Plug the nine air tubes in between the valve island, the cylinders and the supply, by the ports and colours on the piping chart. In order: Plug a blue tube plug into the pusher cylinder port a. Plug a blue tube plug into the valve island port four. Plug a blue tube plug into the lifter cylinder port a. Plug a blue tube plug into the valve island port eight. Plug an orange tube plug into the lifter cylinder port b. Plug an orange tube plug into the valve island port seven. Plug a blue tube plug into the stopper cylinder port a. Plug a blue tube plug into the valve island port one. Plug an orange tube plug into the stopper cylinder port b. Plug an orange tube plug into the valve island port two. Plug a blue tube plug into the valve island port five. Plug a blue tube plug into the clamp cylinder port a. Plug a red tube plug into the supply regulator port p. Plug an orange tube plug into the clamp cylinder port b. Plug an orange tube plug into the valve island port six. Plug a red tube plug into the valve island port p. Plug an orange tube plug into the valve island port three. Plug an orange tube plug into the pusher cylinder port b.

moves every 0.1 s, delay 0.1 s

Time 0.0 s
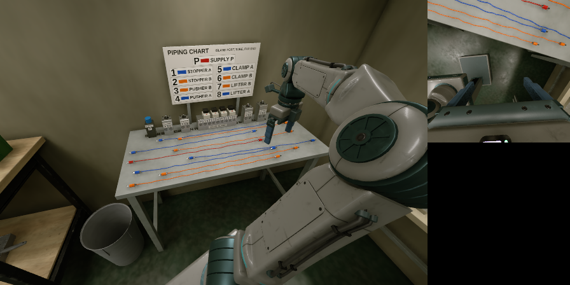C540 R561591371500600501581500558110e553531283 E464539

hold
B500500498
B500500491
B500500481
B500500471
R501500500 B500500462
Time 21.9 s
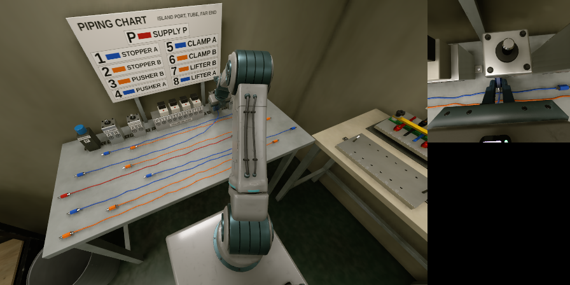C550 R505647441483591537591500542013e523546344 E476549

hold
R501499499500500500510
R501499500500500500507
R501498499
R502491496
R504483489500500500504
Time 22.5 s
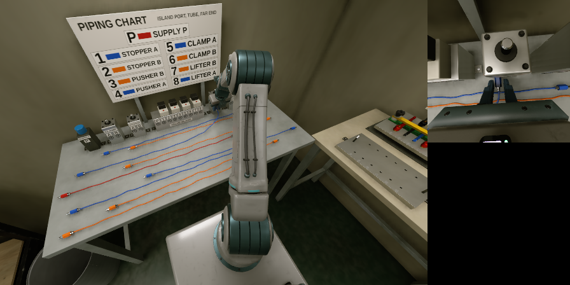C550 R505646441483591537591500542020e523546344 E476549

R505478475500499500500
R501479463500498500500
R490485456500496500500
R477491454500493500500
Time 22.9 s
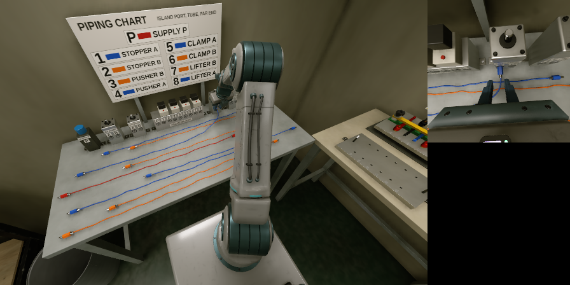C550 R506639431482591537590500543024e524538335 E476549

R464497459499488500500
R456499466499485500500
R451501471499484500500
R449500472500484500500
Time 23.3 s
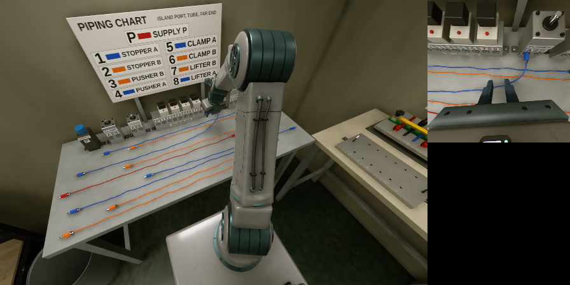C550 R493636415477591534583500556024e522531325 E476549

R449500472500484500500
R449501473500484500500
R450501474500484501500
R450501473500483501500
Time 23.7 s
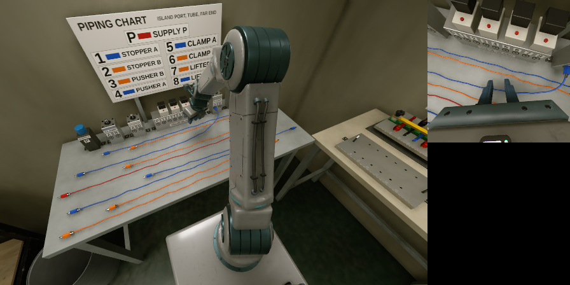C550 R472636403470591528568499574024e518530322 E476549

R450501472500483500500
R449501473500484500500
R449501473499484500500
R450501473499484501500
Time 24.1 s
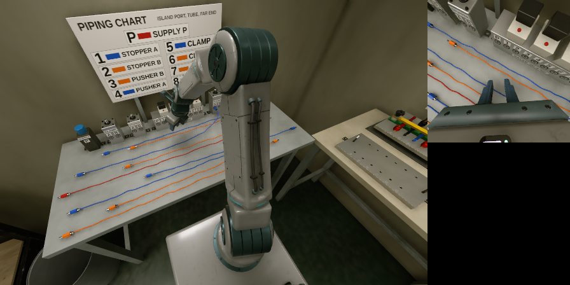C550 R451637392464591521548499588024e513530322 E476549

R450501473500483501500
R450500473500483500500
R450500472500484500500
R450501472500484500500
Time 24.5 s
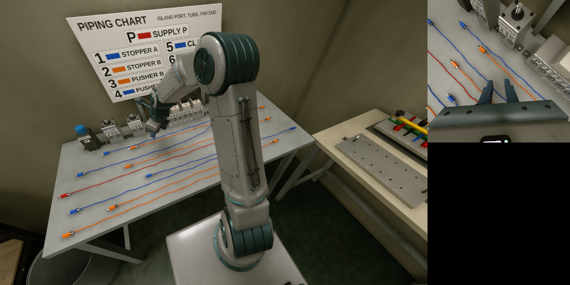C550 R430637380460591511526500597024e506533325 E476549

R451501472500484501500
R451501473500484501500
R451501473500484501500
R450501473500483500500
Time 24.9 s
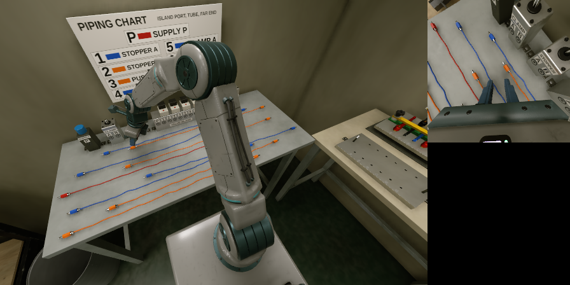C550 R409638369458591501503500600024e497537328 E476549

R450500473500484500500
R450500473500484500500
R450500472500484501500
R451502473500484501500
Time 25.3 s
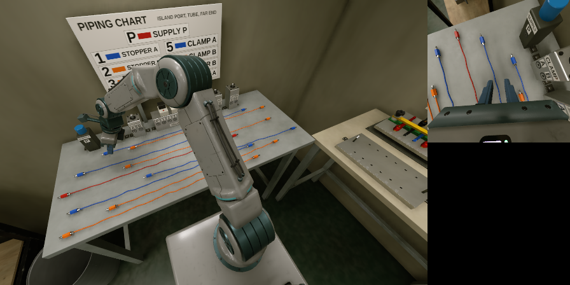C550 R388638357459591491479500598024e484545331 E476549

R451503474500486501500
R452506474500488500500
R457511476500492500500
R465517481500495501500
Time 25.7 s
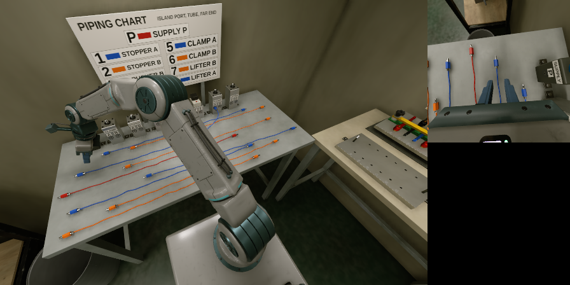C550 R368639346462591483460500591024e469556332 E476549

R478518488
R488515494
R495510498
R497507499
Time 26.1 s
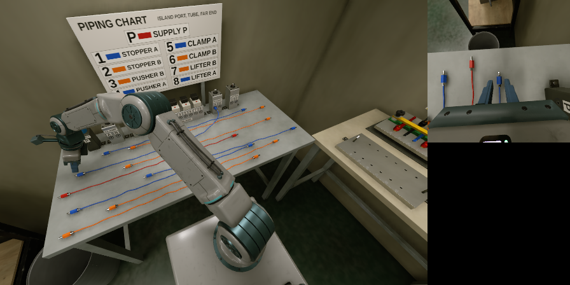C550 R357646340462591481455500589024e460564330 E476549

R499505500500500500500
R499503500
R500501500
hold
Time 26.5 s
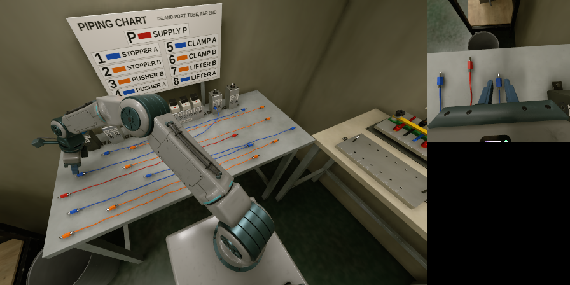C550 R356648340462591481455500589024e459566330 E476549

hold
hold
R501510500500502500500
R501519500500504500500
R501521500500504500500
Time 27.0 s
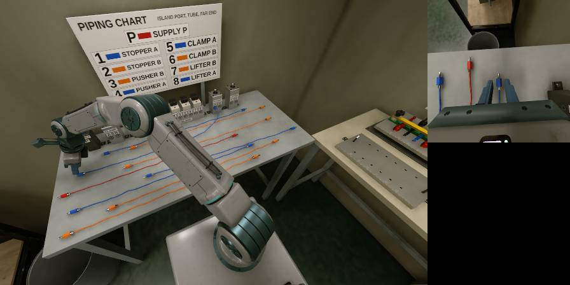C550 R356650340462591481456500590024e459566331 E476549

R501515500
R501510500
R500507501
hold
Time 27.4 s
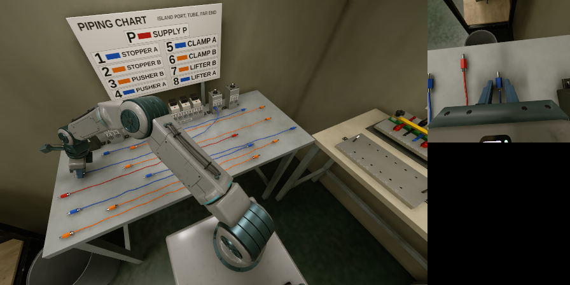C550 R357657340461591483459500591024e458568331 E476549

hold
R500500500500500500476
hold
hold
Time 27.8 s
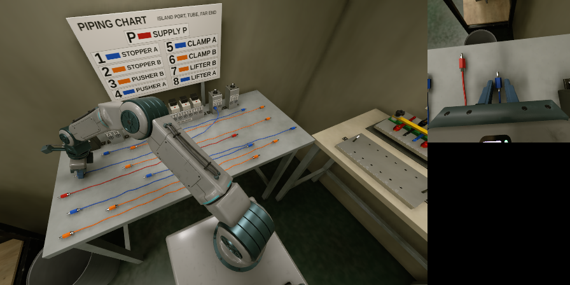C550 R356658340461591483459500591014e458569331 E476549

hold
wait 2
R503488501
R507475503500501500500
R516463507500504500500
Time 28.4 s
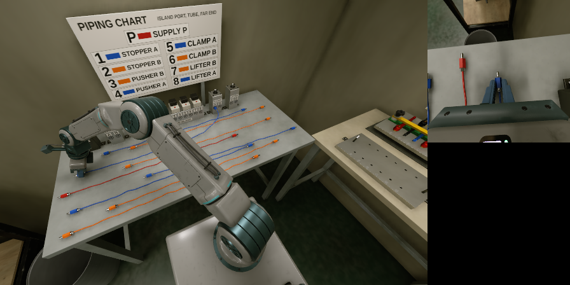C550 R357656340461591483459500591013e459568331 E476549

R524460511500508500500
R532466516500512500500
R540477520500516499500
R544489523500518499500
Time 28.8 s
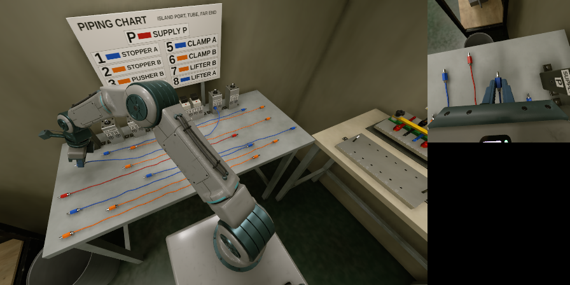C550 R366641345459590487469499595013e468555329 E476549

R545495523500519500500
R545499523500519500500
R545499523500519500500
R545499523500519500500
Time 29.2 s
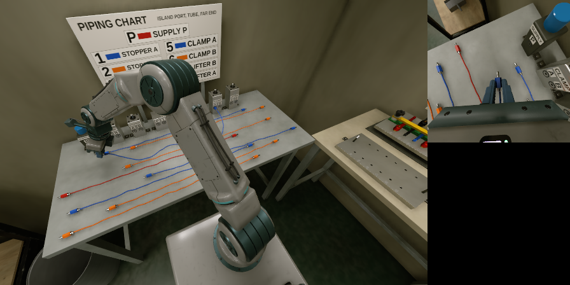C550 R384638354457590499496500600013e481543325 E476549

R545499523500519500500
R546500523500519500500
R545500523500519500500
R545499523500519499500
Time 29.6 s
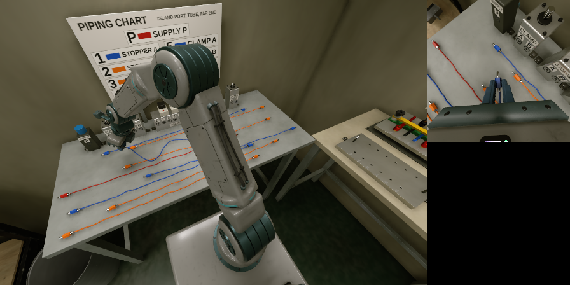C550 R403638364458590510524500597013e490535321 E476549

R545499524500519499500
R545499524500519500500
R545500524500519500500
R545500523500519500500
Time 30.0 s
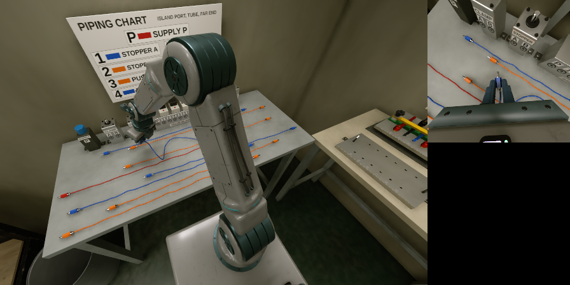C550 R422638374463590521549500587013e497530316 E476549

R544499523500519500500
R545499523500519500500
R545500524500519500500
R544501524500519499500
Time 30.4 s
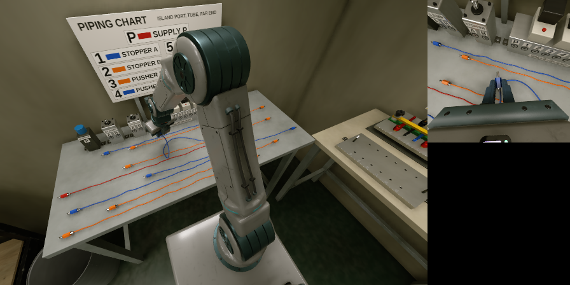C550 R443638384470590531573501568013e502527313 E476549

R543501526500519499500
R540504530500516500500
R534509536501513500500
R518514538501509500500
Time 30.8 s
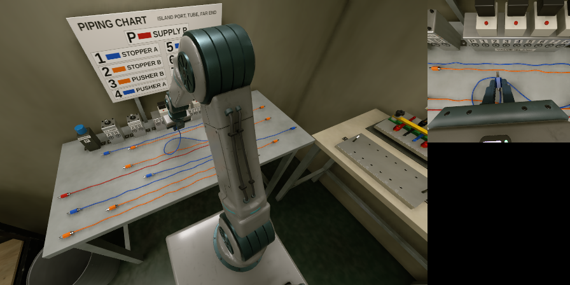C550 R458638394478590537587500550013e503528314 E476549

R501516534
R493513526
R494508517500500500500
R496504510
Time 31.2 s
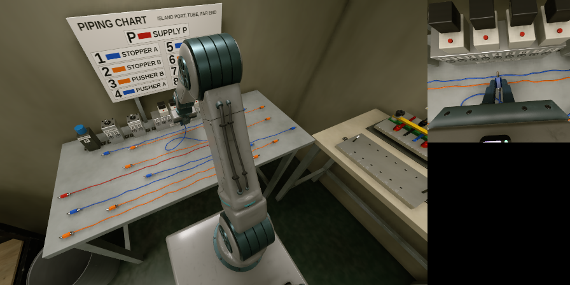C550 R462644408482590539590500543013e500534324 E476549

R497503506
R497501504
R498500502
R499500501
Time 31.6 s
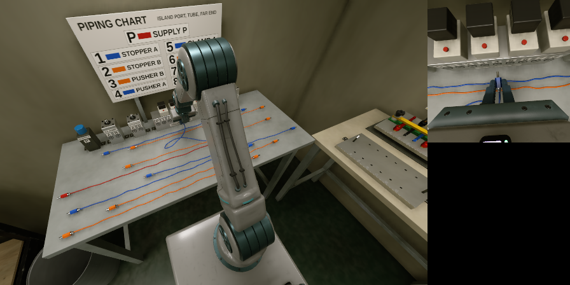C550 R460646411481590539591500543013e499536327 E476549

hold
hold
hold
R499500504
R498501507
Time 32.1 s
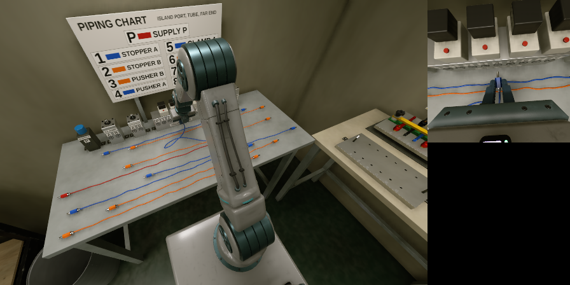C550 R460646412481590539590500543013e498536327 E476549

R498502508
R498502506
R498502504
R497502504
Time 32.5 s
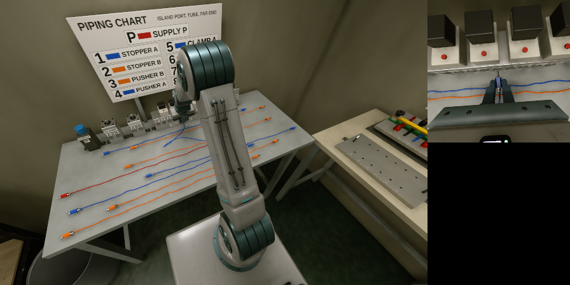C550 R459646415481590539590500543013e498538329 E476549

R497500505
R498499505
R499499504
R499499502501500500500
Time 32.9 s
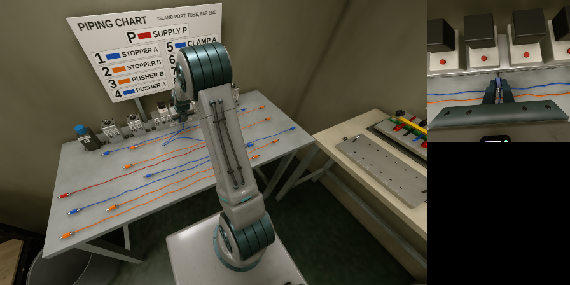C550 R458647416482590538591500542013e497539330 E476549

hold
hold
R498499505
R496500509
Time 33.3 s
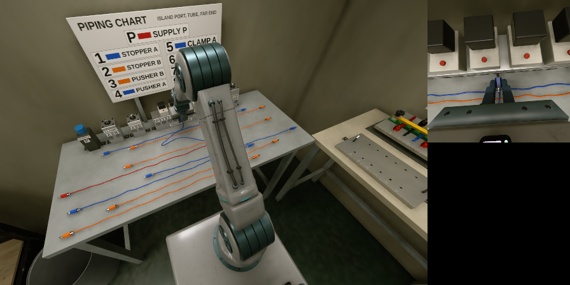C550 R458647417482590539591500542013e497539330 E476549

R495500511
R496500510
R496500510
R497500509
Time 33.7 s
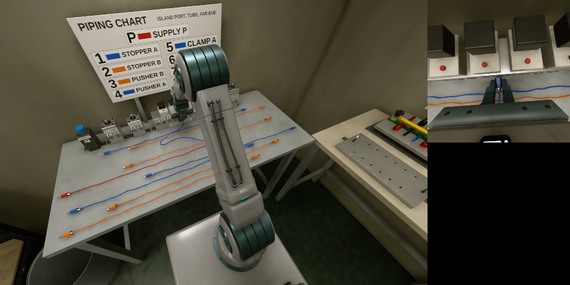C550 R457647419482591538591500542013e496540333 E476549

hold
hold
hold
hold
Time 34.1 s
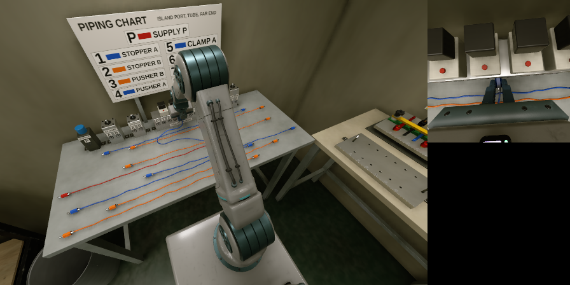C550 R457647419482591538591500542013e496541333 E476549

hold
hold
R499500504
R501500501
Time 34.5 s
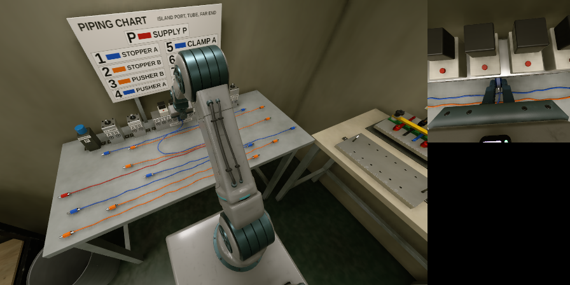C550 R457647419482591538591500543013e496541333 E476549

R501500500
R501500499
hold
hold
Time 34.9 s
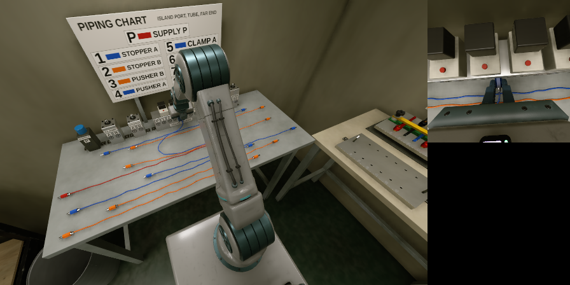C550 R457647419482590539591500543013e496540332 E476549

R501500500500501500510
R501498499500501500507
R502491496500500500500
R506483490500500500505
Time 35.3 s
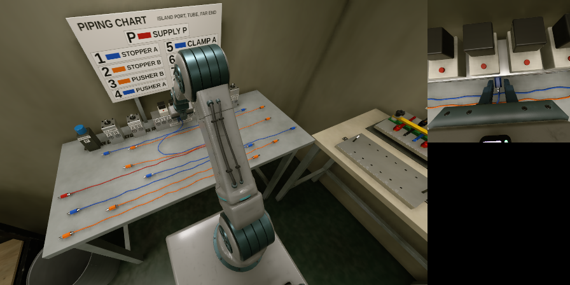C550 R457647419482590539591500542020e496540331 E476549

R516478481500501500500
R526479475499503500500
R536484478499509501500
R542491487499515502500
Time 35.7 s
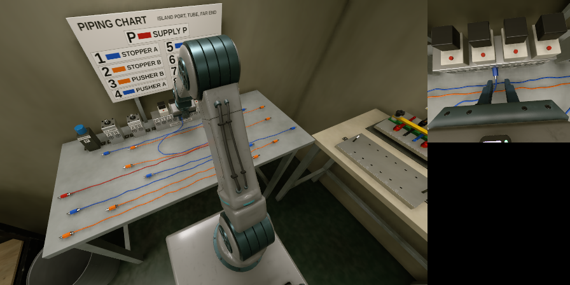C550 R463639412482590540592500540025e501533323 E476549

R543496499499518503500
R542499509499519503500
R540501515499519503500
R538502516499519503500
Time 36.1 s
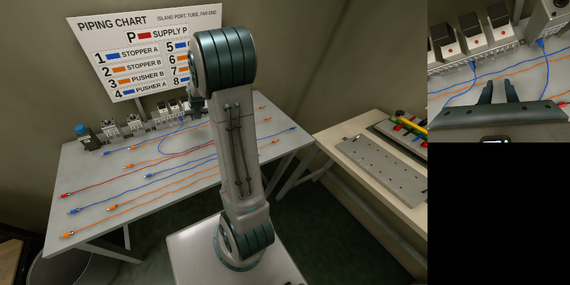C550 R481636410489590542598504518025e505529318 E476549

R538501517500519502500
R538501518500519502500
R537501518500519503500
R538501518500519503500e496508512
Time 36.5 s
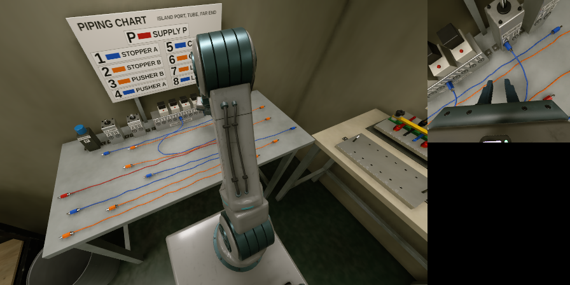C550 R497637417497590544599508490025e506531322 E476549

R538501518501519503500e495508512
R536501518501519502500e497509513
R538501518501519502500e499509514
R538501518502519502500
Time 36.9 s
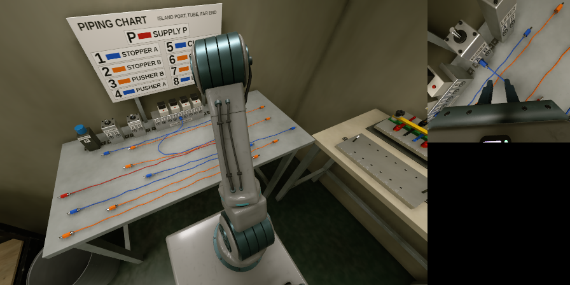C550 R512637425505590544592513464025e505534327 E476549

R537501517502519502500
R536501517502519502500
R537502517502519503500
R536503519502519502500
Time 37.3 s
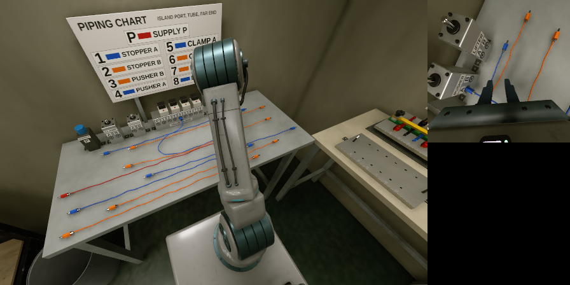C550 R528638432514589543578517440025e504539334 E476549

R535506522502519502500
R530510525503518501500
R524515528502515501500
R516518529502510501500
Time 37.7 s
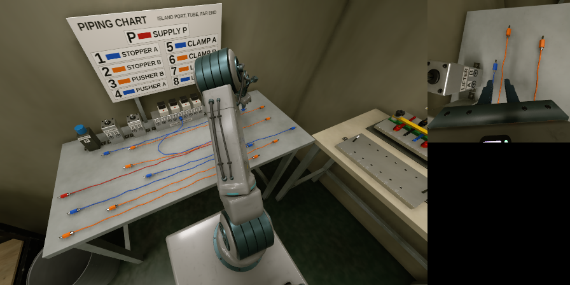C550 R542640441522589541559521422025e504547343 E476549

R508516524501505500500
R502512516
R499507510
R499505506
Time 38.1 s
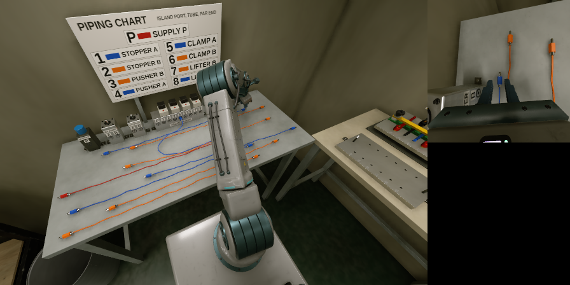C550 R546647451526588539551522417025e505558352 E476549

R499503504
R499501502
hold
hold
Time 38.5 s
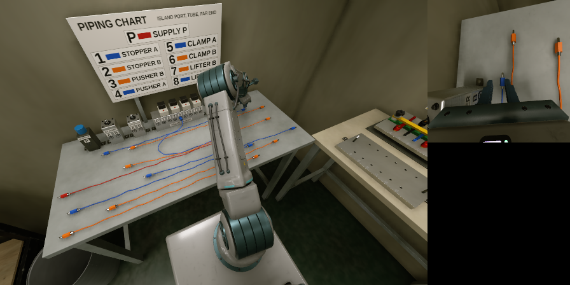C550 R546648453526588539551522417025e505560354 E476549

hold
R500510500
R501519500500499501500
R501521500
R501514499
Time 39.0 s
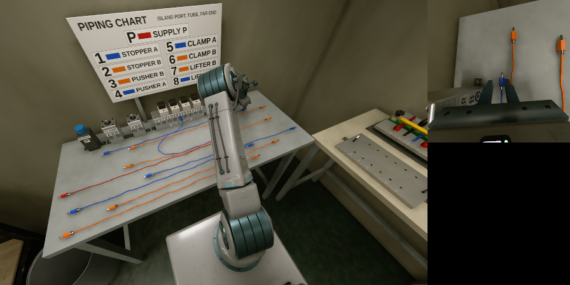C550 R546652453525588540552522417025e505562355 E476549

R500509499
R500507500
hold
R500502500500500500475
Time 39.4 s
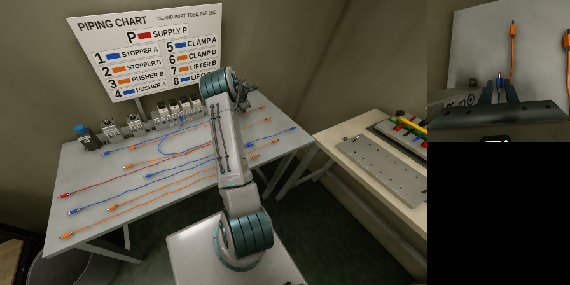C550 R546657453525588540552523417025e506563356 E476549

hold
hold
hold
hold
